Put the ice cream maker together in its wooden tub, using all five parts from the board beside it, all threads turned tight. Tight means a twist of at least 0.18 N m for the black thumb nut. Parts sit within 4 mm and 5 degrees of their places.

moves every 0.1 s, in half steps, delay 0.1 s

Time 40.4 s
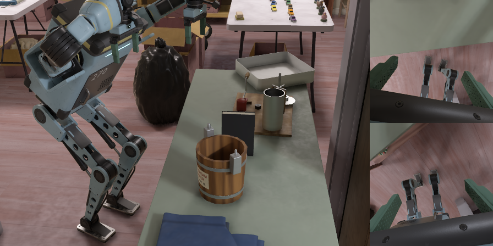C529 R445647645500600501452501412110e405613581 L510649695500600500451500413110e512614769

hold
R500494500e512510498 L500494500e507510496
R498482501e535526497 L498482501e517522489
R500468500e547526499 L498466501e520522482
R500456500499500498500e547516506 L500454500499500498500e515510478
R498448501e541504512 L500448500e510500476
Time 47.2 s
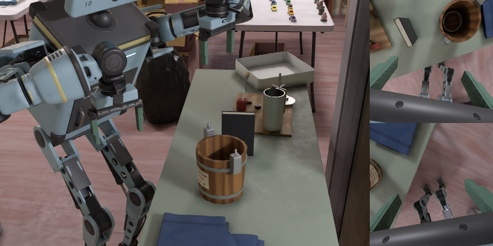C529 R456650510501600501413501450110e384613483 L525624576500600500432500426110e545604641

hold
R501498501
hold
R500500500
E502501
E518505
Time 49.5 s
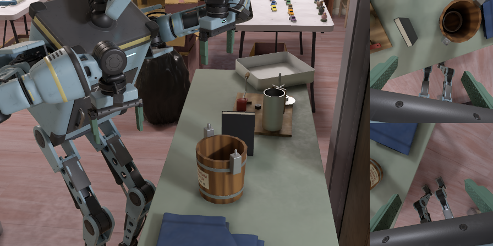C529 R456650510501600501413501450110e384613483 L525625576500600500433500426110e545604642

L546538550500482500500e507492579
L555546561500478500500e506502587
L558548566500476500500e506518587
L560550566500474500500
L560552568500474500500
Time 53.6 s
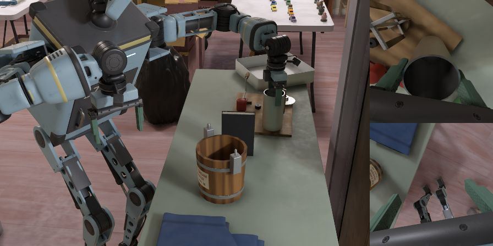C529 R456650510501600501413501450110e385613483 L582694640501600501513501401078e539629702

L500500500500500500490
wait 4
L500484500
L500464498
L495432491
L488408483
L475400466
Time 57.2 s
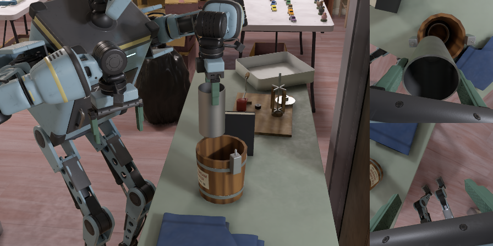C529 R456650510501600501413501450110e385614483 L520645549501600501514501401078e538604621

L507504495
L515514487
L526532478
L533548473
L526568476e501528488
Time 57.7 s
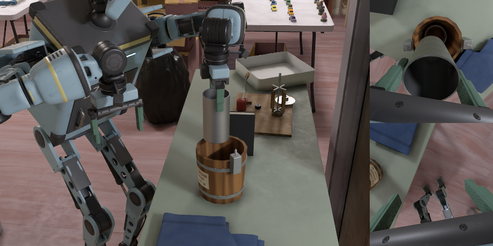C529 R456650510501600501413501450110e385614483 L524650546501600501514501401078e538606620

L515584487
L506590497
L502592500
L500586500
L498574500
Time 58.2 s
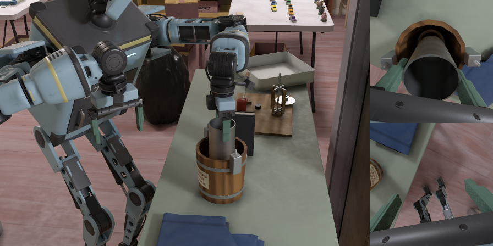C529 R456650510501600501413501450110e385614483 L527674543501600501514501401078e539617618

L500554500
L500532500
L500512500
hold
hold
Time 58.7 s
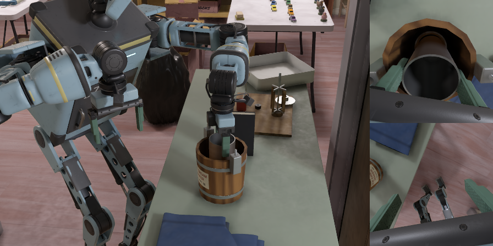C529 R456650510501600501413501450110e385614483 L527684543501600501513501401078e540624618

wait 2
L498510502
L498522502
L500528502
L500526502
L500524500
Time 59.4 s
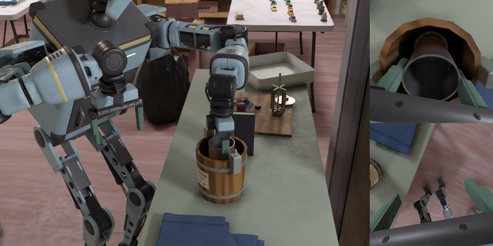C529 R456650510501600501413501450110e385614483 L527689543501600501513501401078e540626618

L500520500
hold
L498502500
hold
hold
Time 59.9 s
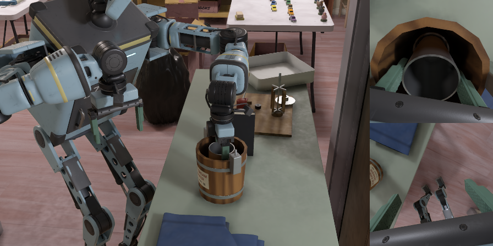C529 R456650510501600501413501450110e385614483 L527693544501600501513501401078e540629618

L500498500
hold
hold
hold
L500500500500500500517
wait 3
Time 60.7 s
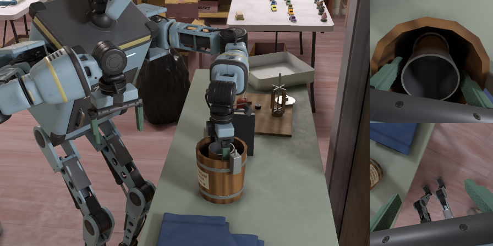C529 R456650510501600501413501450110e385614483 L527693543501600501513501401095e540629618

L500496500
L500482500
L500460500
L500430502
L502410504
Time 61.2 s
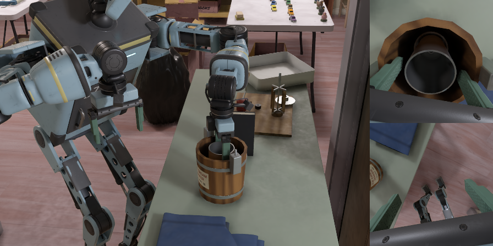C529 R456650510501600501413501450110e385614483 L527687543501600501513501401095e540627618

L505402511
L512416525500500500460
L527446551500500500460
L543472574500500500460
L552486591500500502466
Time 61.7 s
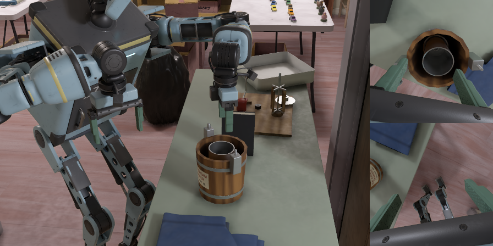C529 R456650510501600501413501450110e385614483 L531666551501600500514500401072e542616624

L551494595e529498595
L553496595502500500500e521498598
L552496593e515502598
L553498597e509504597
L553496595500500500500
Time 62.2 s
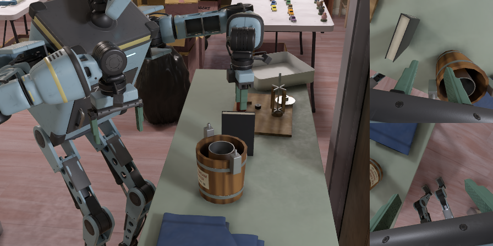C529 R456651510501600501413501450110e385614483 L545665577501600501513500401045e549616650

L553494595
L553496597
L553496595
L553496595
L553496597e479508578
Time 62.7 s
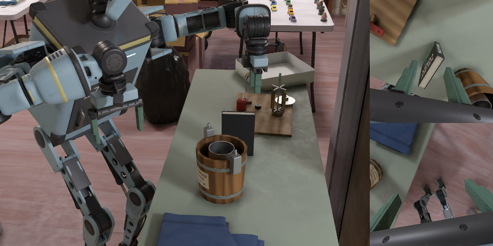C529 R456650510501600501413501450110e385614483 L559663603501600500513500401045e548619676

L553496597e475506574
L553496595e474506568
L553496595500500500500
L553494595
L553496597
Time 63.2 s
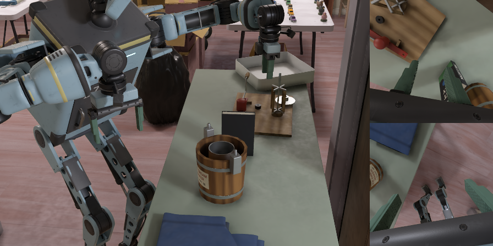C529 R456650510501600501413501450110e385613483 L573662630501600500513500401045e542621696

L553496595
L553496595
L552498593
L548506587
L538528568
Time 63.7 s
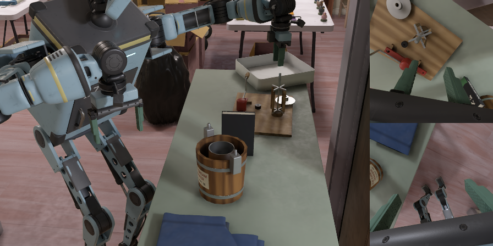C529 R456650510501600501413501450110e385614483 L587662656500600500513500401045e535624707

L526544545
L512544521
L504532504
L500516500
hold
